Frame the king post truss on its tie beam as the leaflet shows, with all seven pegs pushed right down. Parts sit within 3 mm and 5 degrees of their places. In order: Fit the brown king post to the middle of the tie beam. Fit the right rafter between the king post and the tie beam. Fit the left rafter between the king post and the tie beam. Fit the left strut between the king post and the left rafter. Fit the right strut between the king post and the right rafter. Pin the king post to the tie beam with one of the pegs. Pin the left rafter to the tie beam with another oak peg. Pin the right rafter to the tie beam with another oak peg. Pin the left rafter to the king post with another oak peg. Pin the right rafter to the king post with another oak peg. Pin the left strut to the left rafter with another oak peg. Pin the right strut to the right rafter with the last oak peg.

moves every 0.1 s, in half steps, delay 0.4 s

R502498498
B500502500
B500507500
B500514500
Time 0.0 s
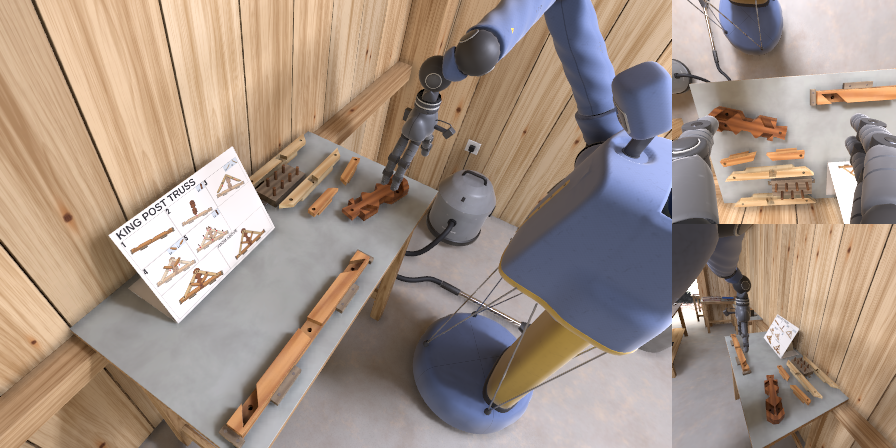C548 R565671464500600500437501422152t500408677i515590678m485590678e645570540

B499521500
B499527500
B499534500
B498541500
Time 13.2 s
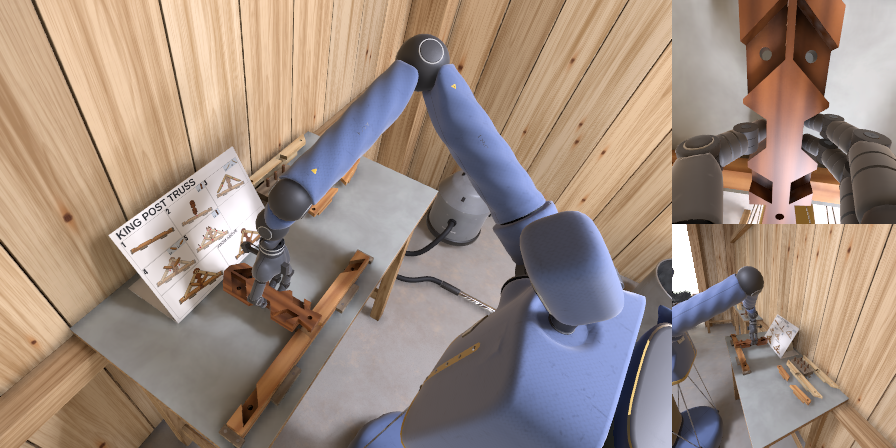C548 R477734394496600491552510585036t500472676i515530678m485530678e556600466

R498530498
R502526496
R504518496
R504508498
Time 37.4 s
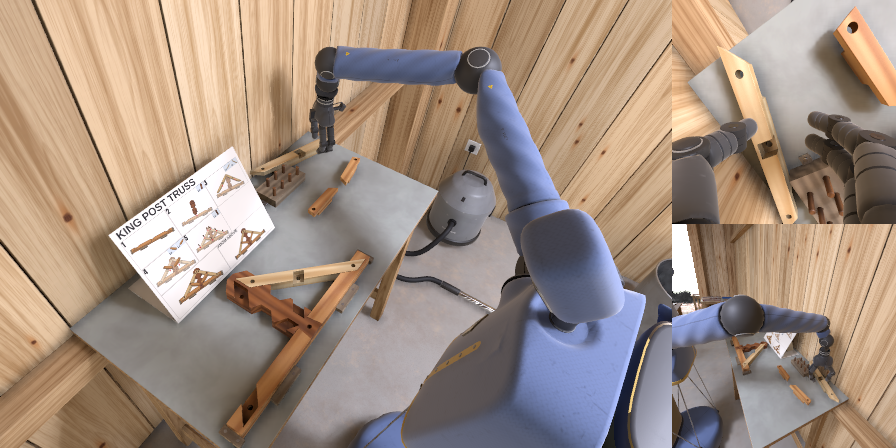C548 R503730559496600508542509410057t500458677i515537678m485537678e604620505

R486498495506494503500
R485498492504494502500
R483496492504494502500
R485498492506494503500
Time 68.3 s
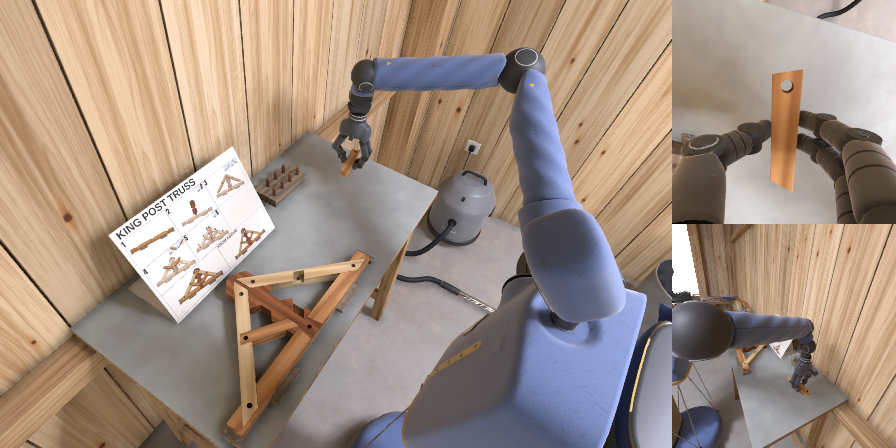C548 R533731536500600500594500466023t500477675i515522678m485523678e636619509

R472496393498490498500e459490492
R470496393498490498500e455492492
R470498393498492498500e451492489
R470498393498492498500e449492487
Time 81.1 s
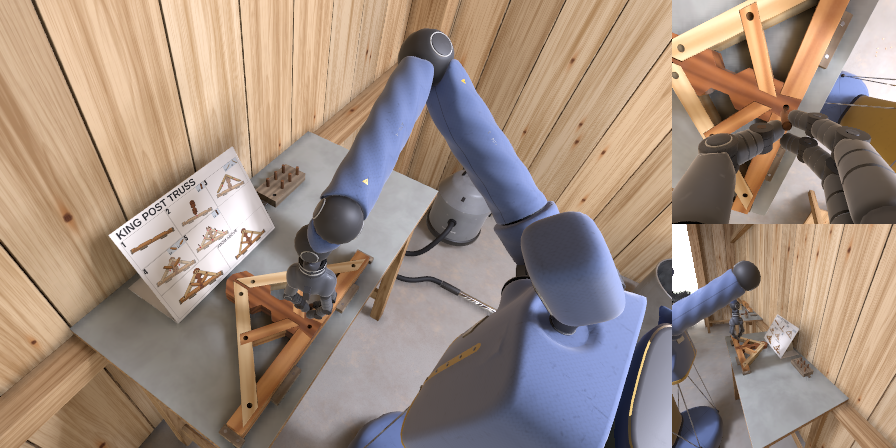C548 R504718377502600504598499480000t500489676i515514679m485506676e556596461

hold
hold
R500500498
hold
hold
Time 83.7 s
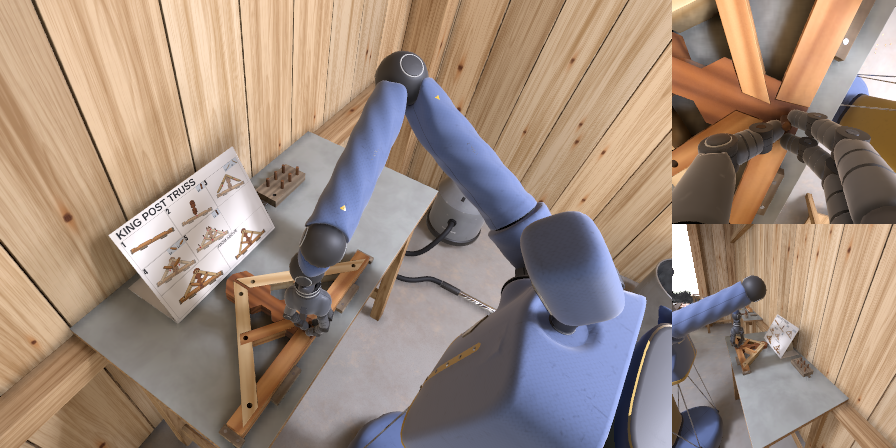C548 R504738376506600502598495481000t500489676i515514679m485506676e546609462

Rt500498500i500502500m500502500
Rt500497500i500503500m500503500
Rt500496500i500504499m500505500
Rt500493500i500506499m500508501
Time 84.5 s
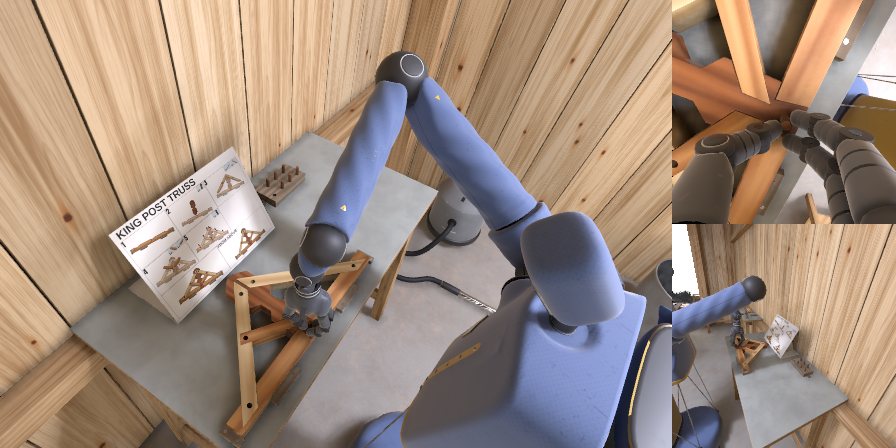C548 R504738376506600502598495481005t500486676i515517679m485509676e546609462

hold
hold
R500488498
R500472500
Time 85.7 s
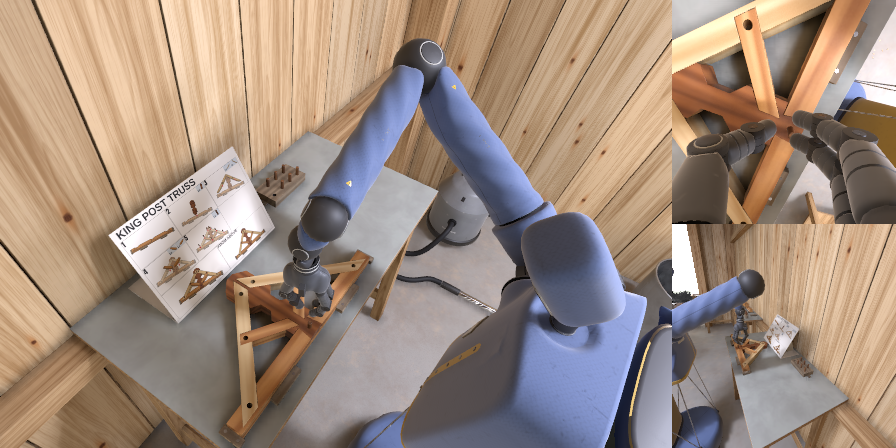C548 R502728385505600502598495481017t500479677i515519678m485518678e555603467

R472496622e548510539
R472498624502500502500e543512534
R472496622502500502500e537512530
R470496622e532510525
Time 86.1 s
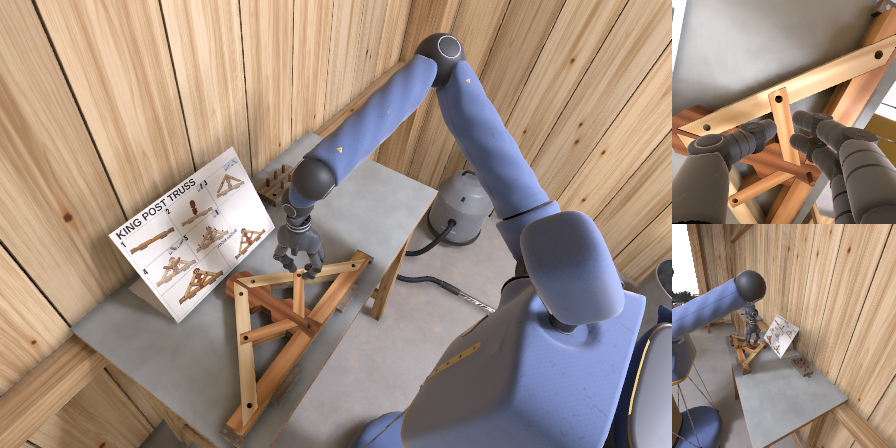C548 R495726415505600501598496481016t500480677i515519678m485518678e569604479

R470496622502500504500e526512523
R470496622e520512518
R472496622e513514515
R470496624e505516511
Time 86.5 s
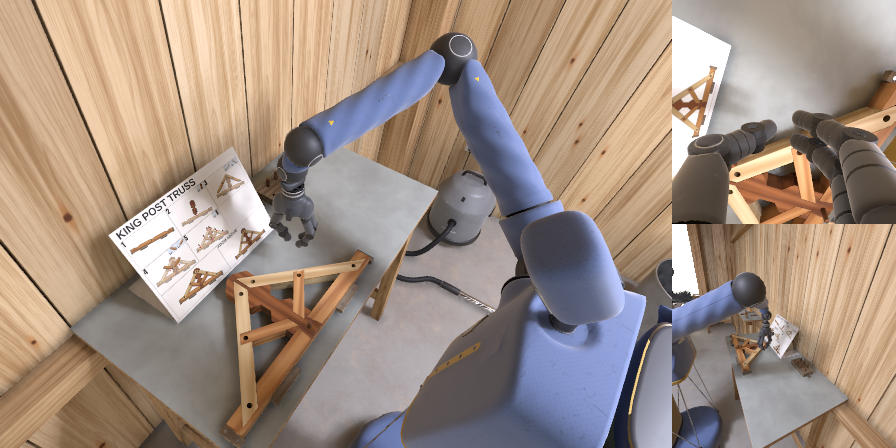C548 R489726442504600500598497481016t500480677i515519678m485518678e579606487

R470496622502500502500e499514508
R471498618e493516505
R473496608504500504500e488516503
R476498598e482518500
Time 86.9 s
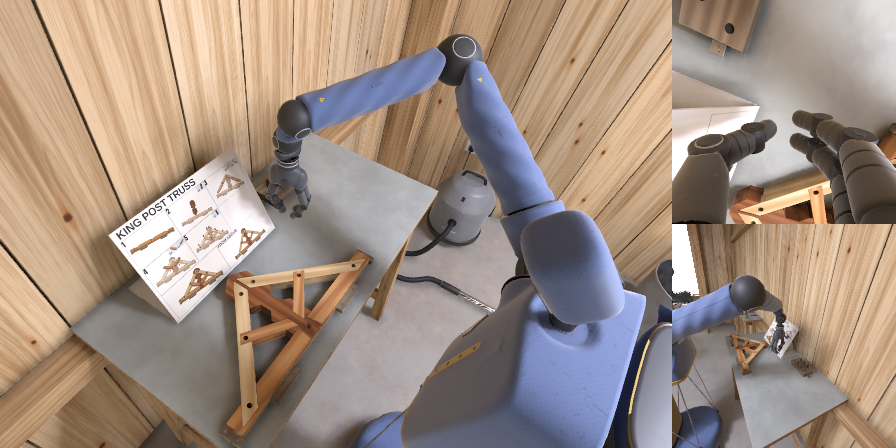C548 R483725469502600500598498481016t500480677i515519678m485518678e584608491

R480502578e478518500
R482508559e478520500
R488512537e482518500
R494512518
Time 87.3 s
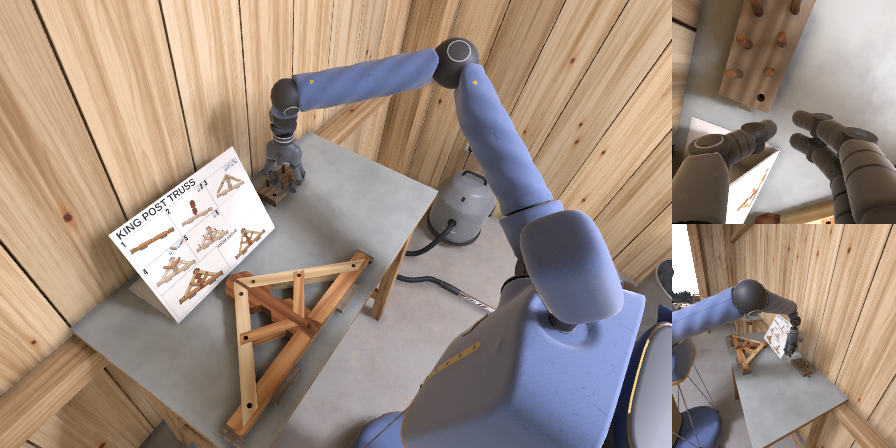C548 R477726495501600499598499481016t500480677i515519678m485518678e583611492

R497504506
hold
hold
hold
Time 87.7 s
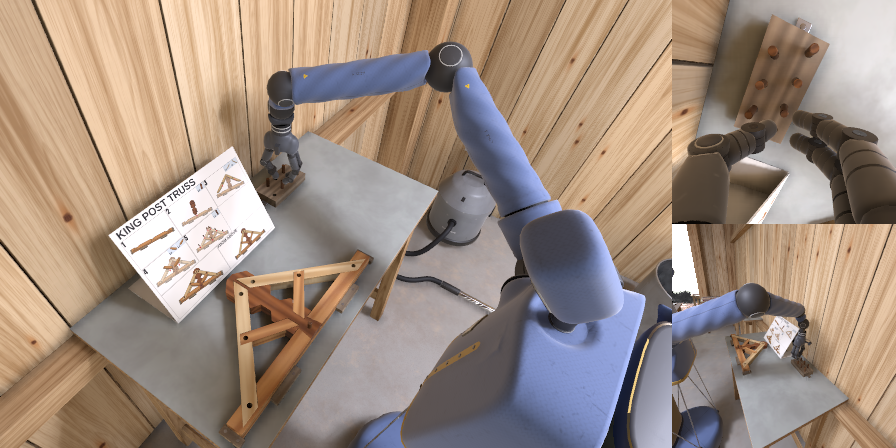C548 R474728506501600499598499481016t500480677i515519678m485518678e580614492

hold
hold
hold
R501496494
hold
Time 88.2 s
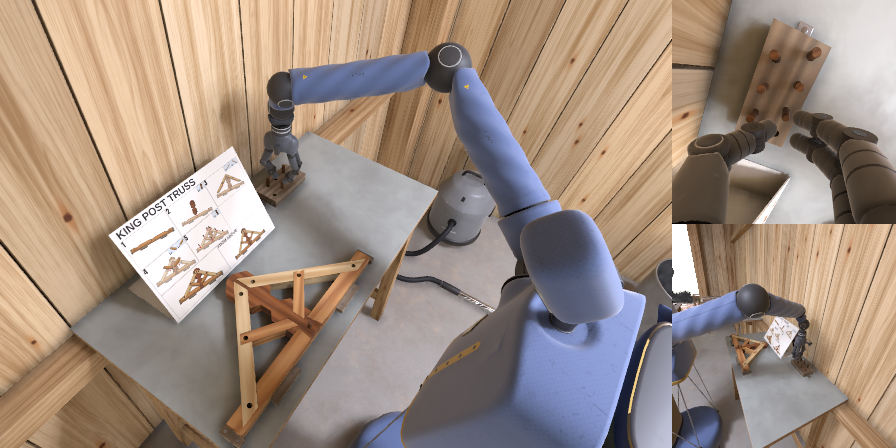C548 R474729508500600500598500481016t500480677i515519678m485518678e580614492

hold
R500496498
hold
R500502498
R500510496
R502520498
R502528498
R502528498t500505500i500495500m500495500
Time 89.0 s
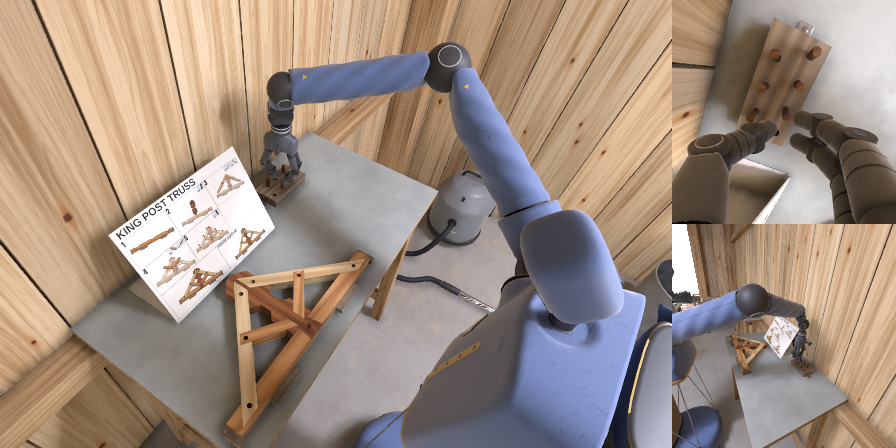C548 R473728507500600500598500481016t500480677i515519678m485518678e580614492

R500520496
R500508496t500505500i500495500m500495500
R500500496t500505500i500494500m500495500
Rt500505500i500494500m500495500
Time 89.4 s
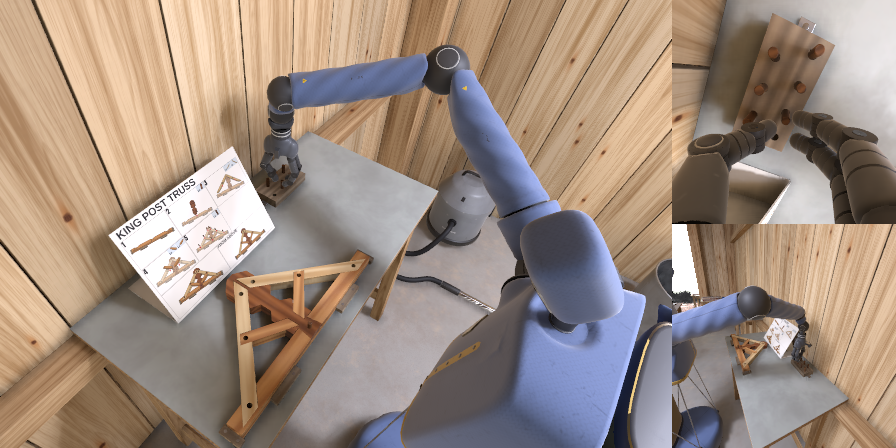C548 R474733508500600500598500481016t500480677i515519678m485518678e579617493

Rt500501500i500499500m500495500
Rt500502499i500497499m500499500
Rt500505498i500495498m500499499
Rt500508497i500493497m500497498
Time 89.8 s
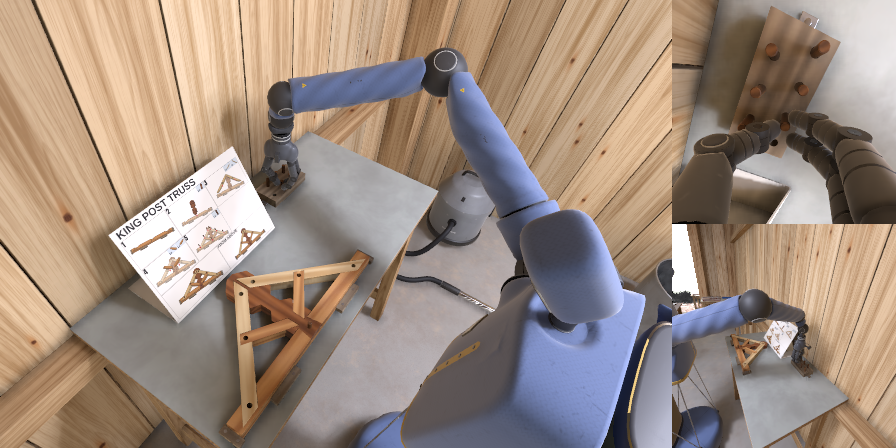C548 R474736508500600500598500481007t500485677i515514678m485514678e579618494

Rt500509497i500492497m500496498
hold
R500490496t500507497i500490496m500497499
R500478496
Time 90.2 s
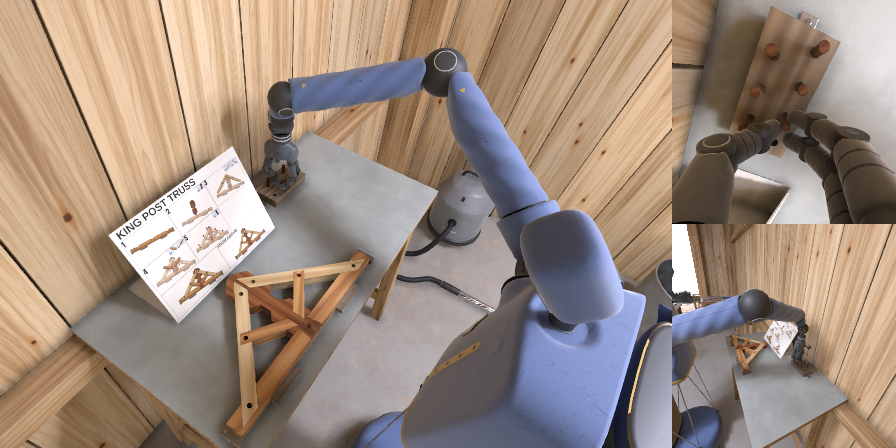C548 R474736508500600500598500481002t500486677i515513679m485509678e579618494

R500456496
R501432494
R499422470
R499428430e498462478
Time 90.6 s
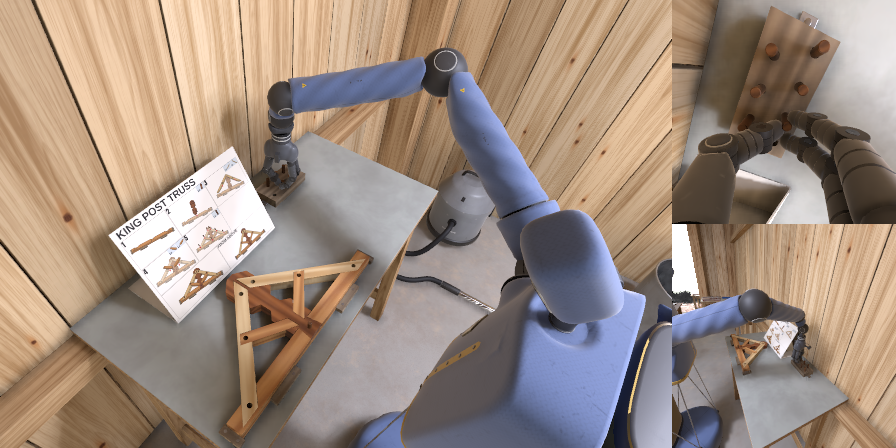C548 R474736508500600500598500481000t500489677i515514679m485506676e579618494

R498448395e496466478
R498470375e490480483
R499490369e483488484
R498496371498500498500e477494484
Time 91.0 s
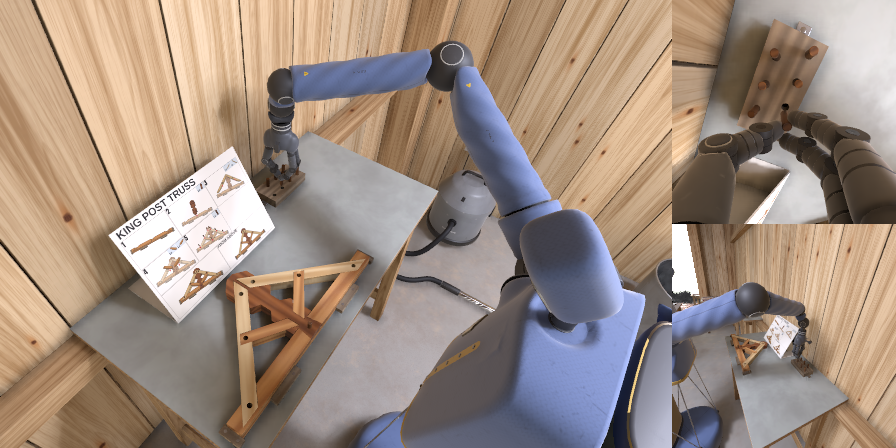C548 R473724505500600500598500481000t500489676i515513679m485505676e581612491

R499496369e472496481
R499498367500500498500
R499498367
R499496365
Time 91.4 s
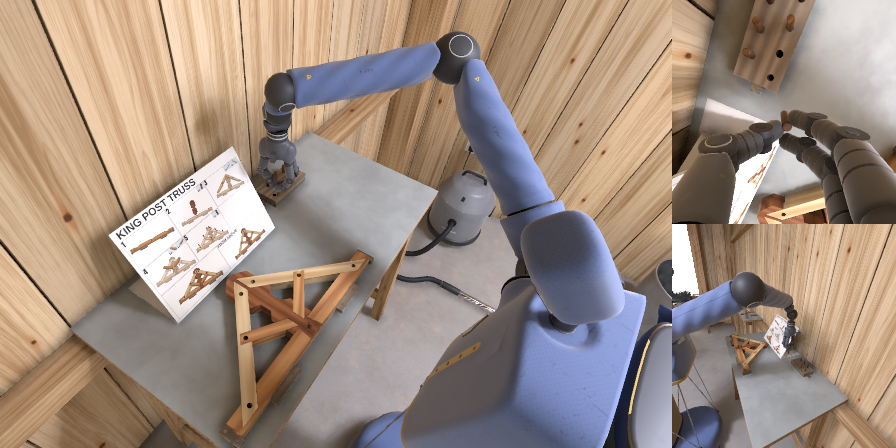C548 R473717484500600501598500481000t500489676i515513679m485505676e580605487

R499496367
R499496367e456480456
R499498367498500498500e454462437
R499496367e452472439
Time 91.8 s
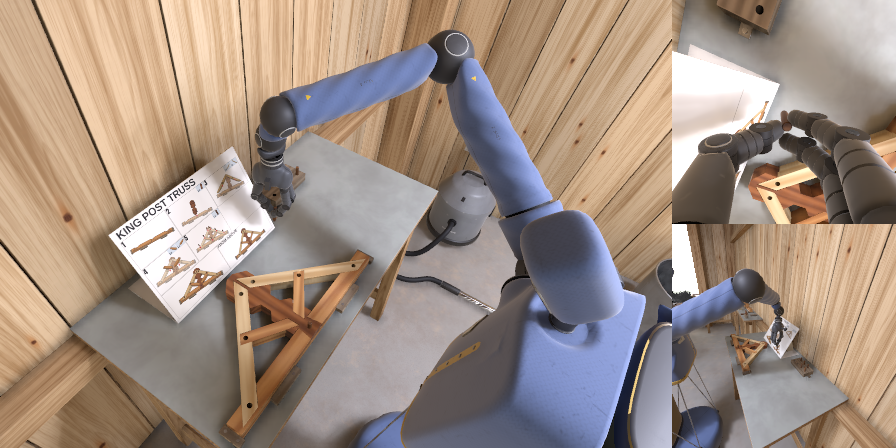C548 R473717454501600502598500481000t500489676i515513679m485505676e574603482

R499498367e451494449
R499496369
R498496371500500500500
R498496371
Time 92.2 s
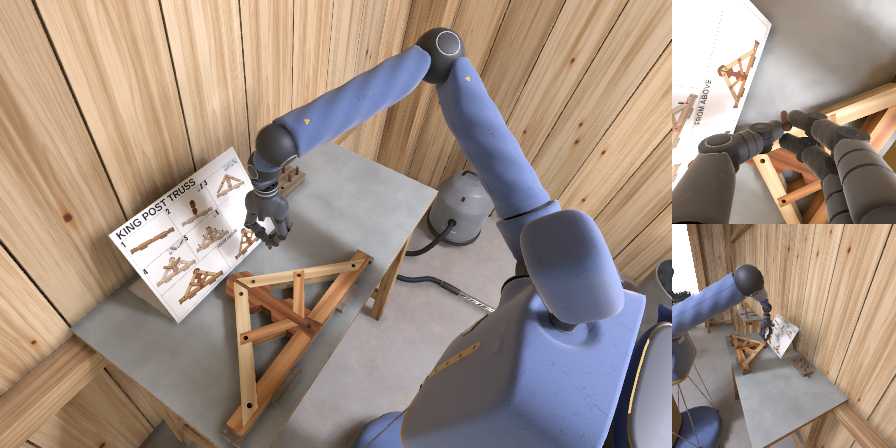C548 R473716426501600502598499481000t500489676i515513679m485505676e565598472

R501498369e444502436
R501498367498500498500e444502430
R499498369e445504428
R499498367
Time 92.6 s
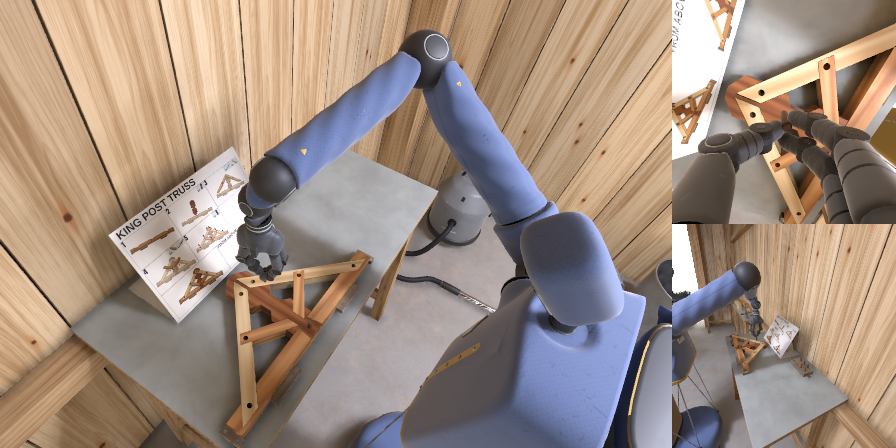C548 R473716398502600503598499480000t500489676i515513679m485505676e554596459

R501498369500500500500
R500498371
R500498377
R501500388500500498500
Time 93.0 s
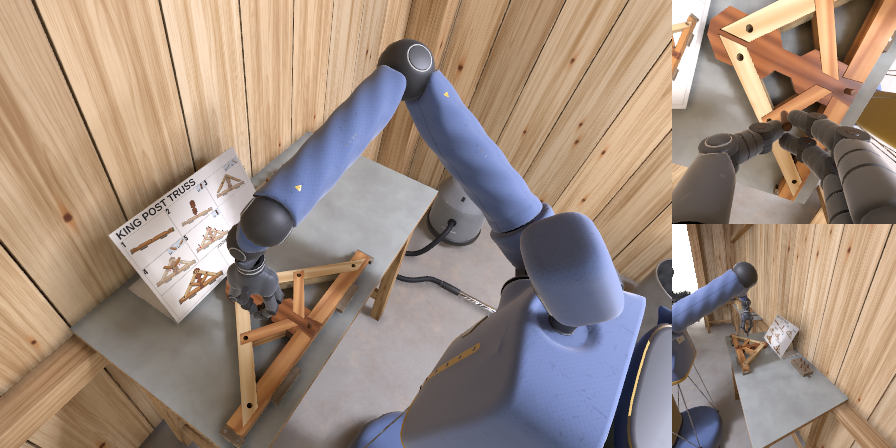C548 R473716374503600503598498481000t500489676i515513679m485505676e542595444

R499502405e469506429
R499506424
R501510448
R503514468
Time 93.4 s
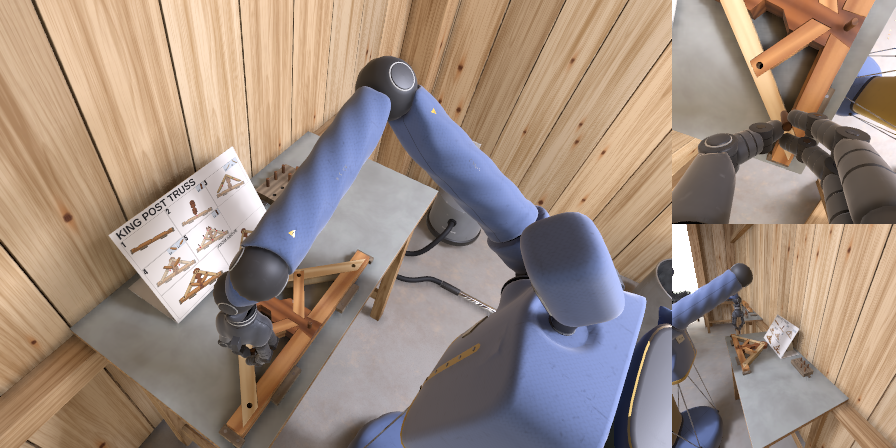C548 R472716346503600503598498480000t500489676i515513679m485505676e531597425

R502510484
hold
hold
hold
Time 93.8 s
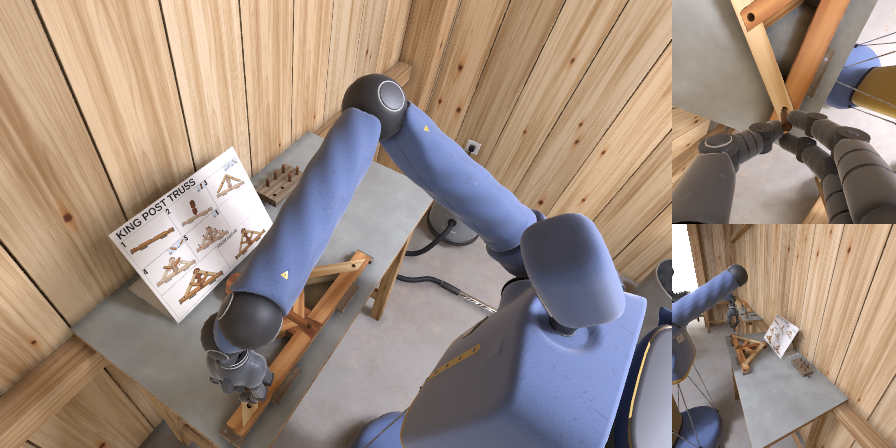C548 R472717326504600504598497481000t500489676i515513679m485505676e525598411

hold
R502498500
R504500502t500506498i500489496
hold
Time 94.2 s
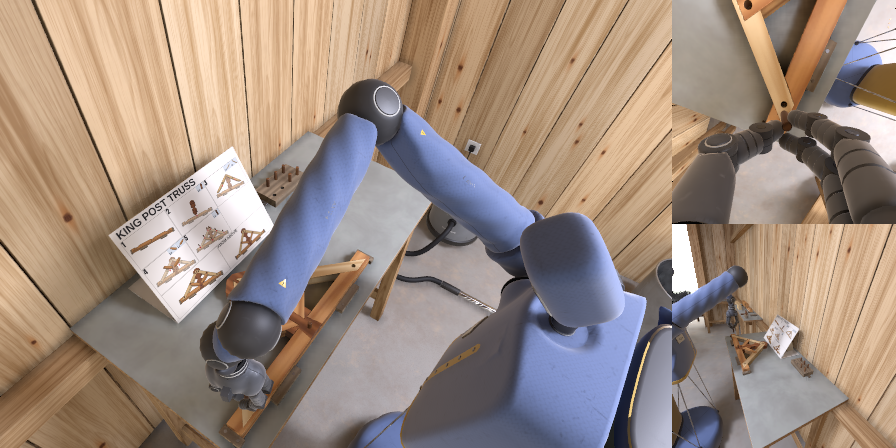C548 R472719324504600504598497480000t500489676i515513679m485505676e524599410

hold
hold
R502514502498500498500
R502530504
R500538504498500498500
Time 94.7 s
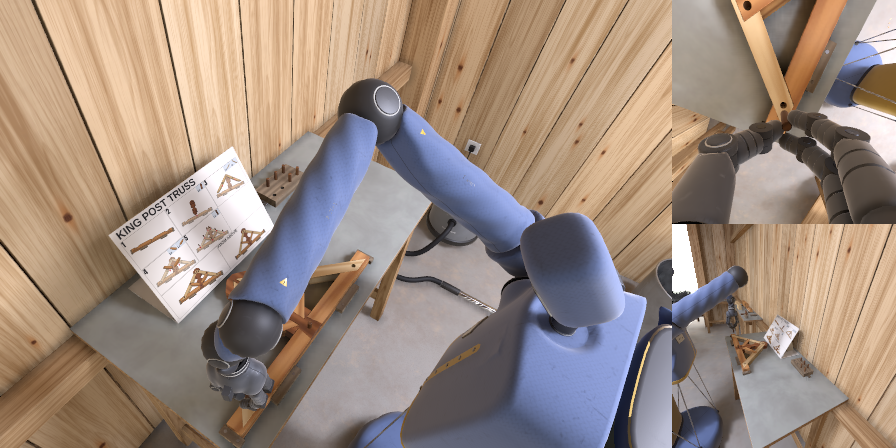C548 R472719324504600503598497480000t500489677i515513679m485505676e524599411

R500534500
R502528498
R504524498
R504524500
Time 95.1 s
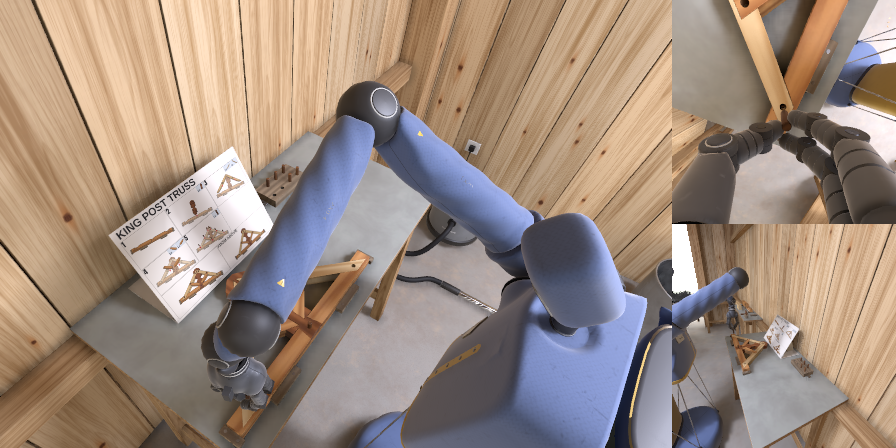C548 R472723325505600503598496481000t500488677i515513679m485505676e523602412

R502528500
R502530500
R502530498
R502522500e494510499
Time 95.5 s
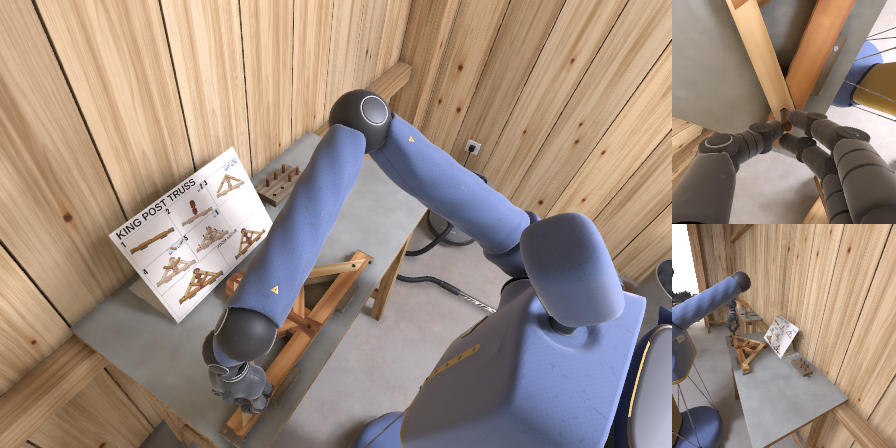C548 R472730325505600502598495481000t500488677i515513679m485505676e521606412

R502514500
R502506500
hold
hold
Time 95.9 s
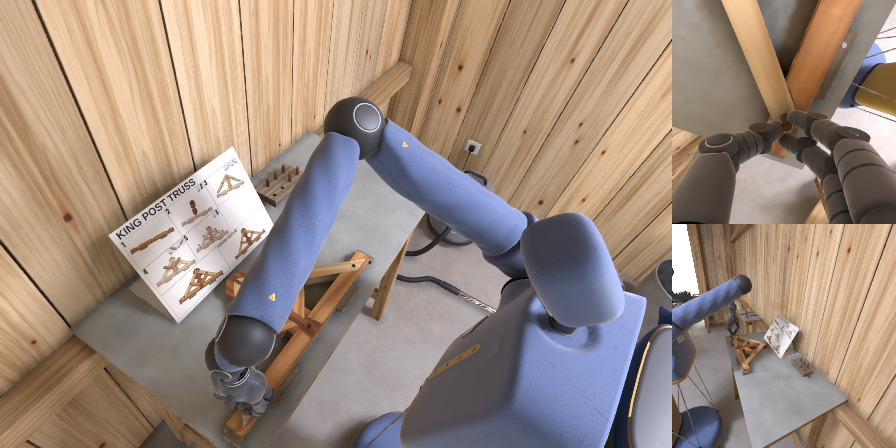C548 R472736325505600502598495481000t500488677i515513679m485505676e518611412

R502498498
hold
hold
hold
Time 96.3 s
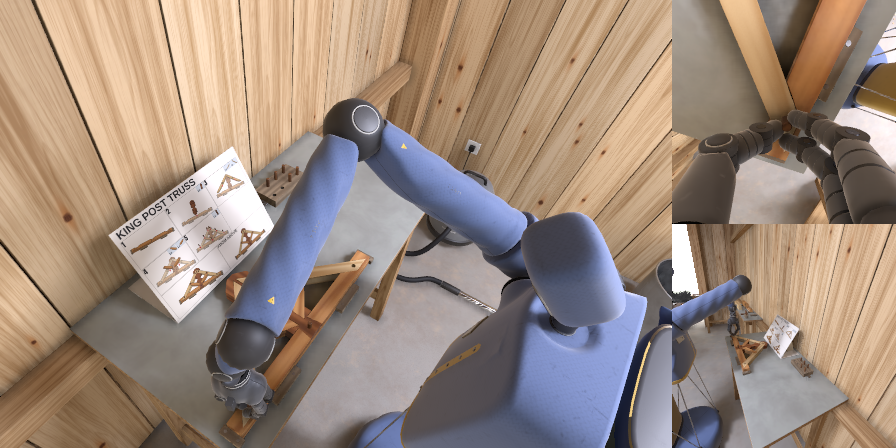C548 R472738326505600502598495481000t500489677i515513679m485505676e518611412

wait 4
Rt500504498i500492497
Rt500501499i500498499
Rt500499500i500501500m500501500
Rt500498500i500502500m500503500
Rt500497500i500503500m500504500
Rt500495500i500504500m500506501
Rt500493500i500506499m500509501
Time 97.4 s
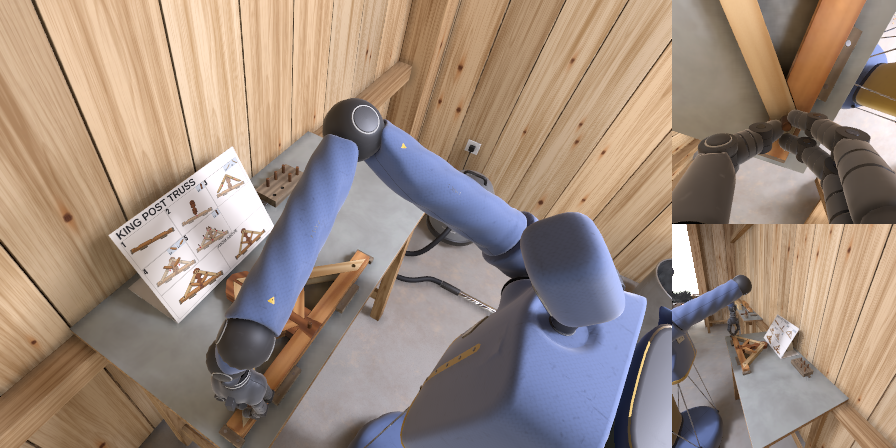C548 R472738326505600502598495481000t500488677i515513679m485505676e518611412

Rt500495500i500503499m500509502
Ri500501499m500507501
Ri500499500m500504501
hold
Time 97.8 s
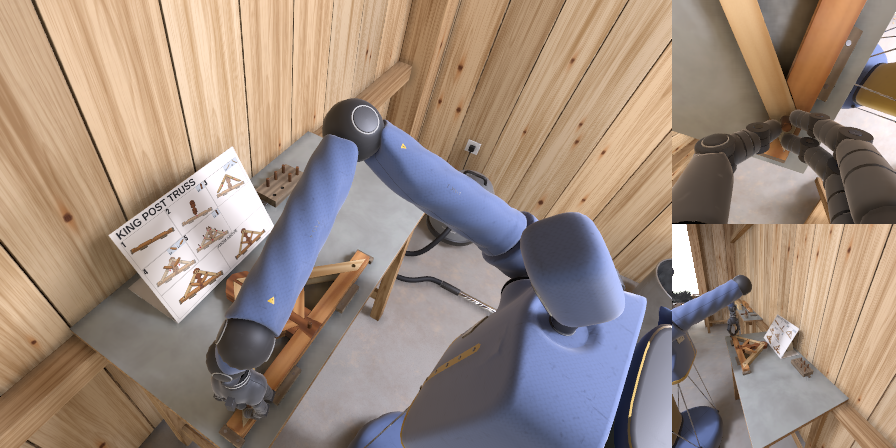C548 R472738326505600502598495481005t500485677i515517679m485508676e518611412

hold
R502486498m500501500
R502474502
R504456517
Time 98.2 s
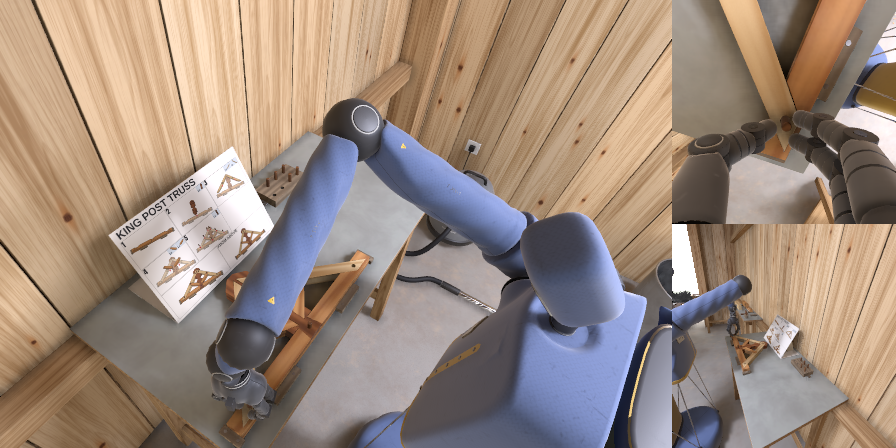C548 R472738326505600502598495481016t500480677i515519678m485517678e518611412

R508448539
R513456576
R516472606500500502500
R518484624e552484602
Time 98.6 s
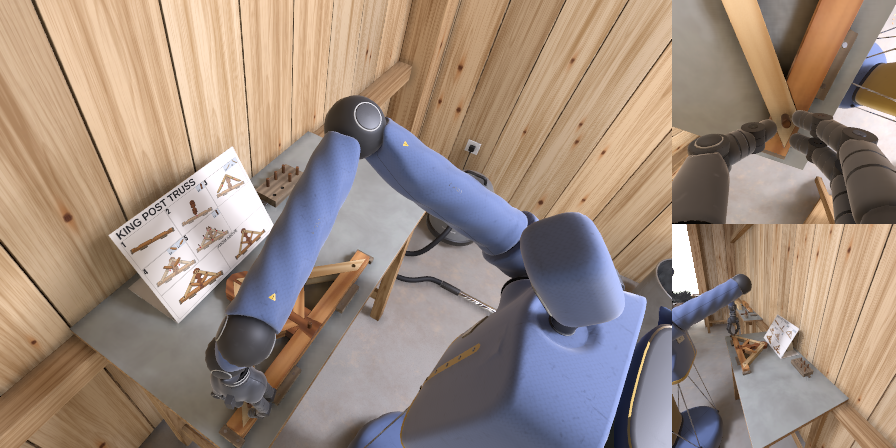C548 R472735326505600502598495481016t500480677i515519678m485518678e519609412

R518494626e555488598
R518496624500500500500e557492594
R518496622e558496590
R518496624e562496586
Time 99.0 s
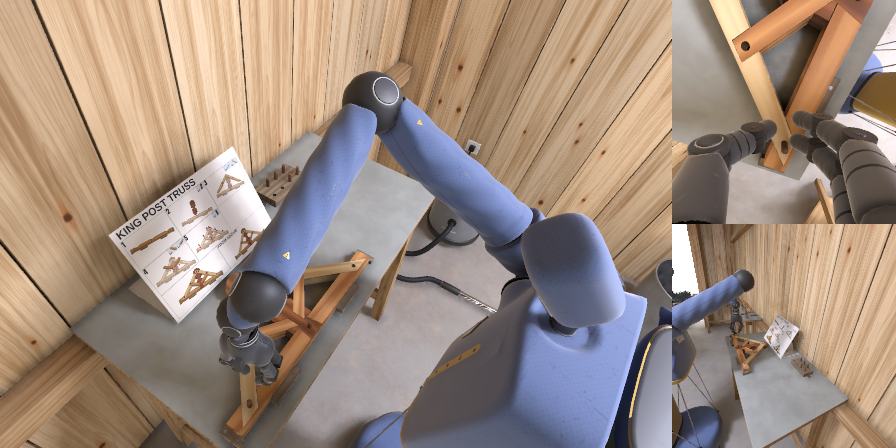C548 R475727344504600502598496481016t500480677i515519678m485518678e527604426

R518498626e564498583
R516496622502500500500e563500576
R516496624502500502500e567500575
R516498624e568500569
